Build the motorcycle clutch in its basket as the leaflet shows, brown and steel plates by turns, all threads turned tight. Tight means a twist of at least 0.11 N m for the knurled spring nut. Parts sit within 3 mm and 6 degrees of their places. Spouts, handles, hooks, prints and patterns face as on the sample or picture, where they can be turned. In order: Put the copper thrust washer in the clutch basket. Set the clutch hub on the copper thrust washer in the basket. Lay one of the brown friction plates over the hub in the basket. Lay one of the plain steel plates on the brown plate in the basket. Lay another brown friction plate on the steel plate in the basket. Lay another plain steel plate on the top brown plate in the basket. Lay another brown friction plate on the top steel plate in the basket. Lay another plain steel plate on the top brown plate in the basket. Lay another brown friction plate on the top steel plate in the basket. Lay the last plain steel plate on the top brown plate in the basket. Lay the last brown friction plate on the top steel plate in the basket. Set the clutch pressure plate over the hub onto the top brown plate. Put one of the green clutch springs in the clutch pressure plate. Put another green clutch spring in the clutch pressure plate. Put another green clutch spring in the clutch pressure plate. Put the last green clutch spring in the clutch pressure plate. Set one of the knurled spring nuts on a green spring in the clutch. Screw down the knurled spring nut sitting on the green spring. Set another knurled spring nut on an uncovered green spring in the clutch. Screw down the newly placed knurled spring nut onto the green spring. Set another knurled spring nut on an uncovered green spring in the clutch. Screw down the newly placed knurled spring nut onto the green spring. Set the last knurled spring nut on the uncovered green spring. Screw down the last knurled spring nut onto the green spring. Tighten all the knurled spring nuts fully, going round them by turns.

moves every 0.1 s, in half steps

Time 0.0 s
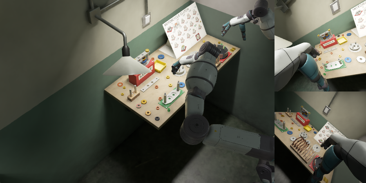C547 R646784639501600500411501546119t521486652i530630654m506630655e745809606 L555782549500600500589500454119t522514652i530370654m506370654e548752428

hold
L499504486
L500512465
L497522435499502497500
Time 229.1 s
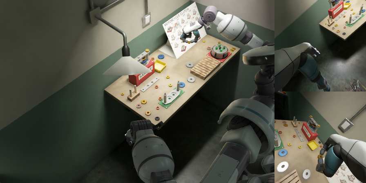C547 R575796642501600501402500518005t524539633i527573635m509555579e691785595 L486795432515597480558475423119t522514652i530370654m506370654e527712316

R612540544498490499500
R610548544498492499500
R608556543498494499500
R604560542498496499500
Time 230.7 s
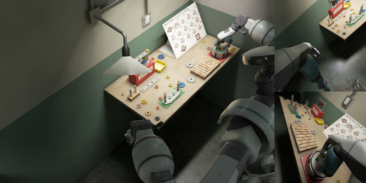C547 R640831668501600499400501505006t525539633i527573635m509556578e730780580 L486795432515597480558475423119t522514652i530370654m506370654e527713316

hold
hold
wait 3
R497502503
R494506507502498501500
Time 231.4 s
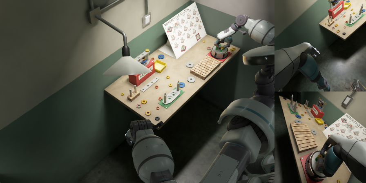C547 R639831668501600499400501505006t525539633i527573635m509556578e730780581 L486795432515597480558475423119t522514652i530370654m506370654e527713316

R496510505
R499510502
R500510500
R500510500
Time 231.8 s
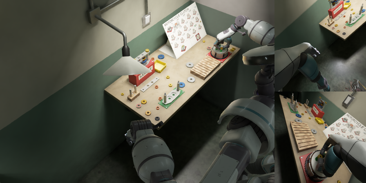C547 R639834669501600500400501505006t525539633i527573635m509556578e729782581 L486795432515597480558475423119t522514652i530370654m506370654e527713316

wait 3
Rt500502499i500497499
Rt499500500i500499500
Rt500499500i500501500
hold
Rt501499500i500501500
Rt500499500i500501500
Rt500494501i499506500m500500501
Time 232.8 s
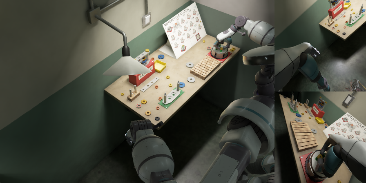C547 R639834669501600500400501505009t525536633i527575636m509556578e729782581 L486795432515597480558475423119t522514652i530370654m506370654e527713316

Rt499495500i499508499m500499507
Rt499497500i499506500
Rt499501500i500502500m500500507
Rt500503500m500500507
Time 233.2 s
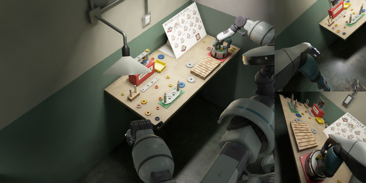C547 R639834669501600500400501505015t524533634i526582635m509555586e729782581 L486795432515597480558475423119t522514652i530370654m506370654e527713316

Rt500502500m500500507
hold
Rm500500503
hold
R500500485t500502500i500497500
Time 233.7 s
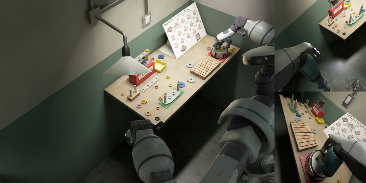C547 R639834669501600500400501505013t524535633i526582635m509555593e729782581 L486795432515597480558475423119t522514652i530370654m506370654e527713316

R498500462t500504500i501495500
R518504457t500504500
R555510476t500503500i501495500
R562510503t500502500i500495500
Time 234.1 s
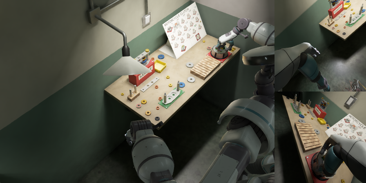C547 R644835662501600501400501505007t525538634i527577635m509555593e737780576 L485795432515597480558475423119t522514652i530370654m506370654e527713316

R537508525t500502500i500495500
R498502530t499503500i500495500
R464502523t500504500i500495500
R446506514t500504500i500496501
